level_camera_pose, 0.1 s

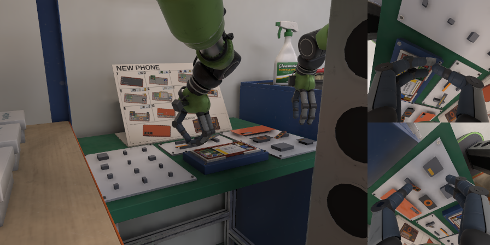R 375 185 844, 0 100 0, -5 0 -100, 66, tips 0 -42 145, 12 41 147, -12 41 147. L 19 218 681, -4 100 1, -77 -4 64, 7, tips 0 14 130, 12 -12 130, -12 -7 129. Base. Camera 271, 0 23 97, 100 2 0
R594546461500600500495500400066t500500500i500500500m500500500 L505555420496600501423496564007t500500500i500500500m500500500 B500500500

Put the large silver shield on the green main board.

L512556424498600504443495582000t500497499i500504498
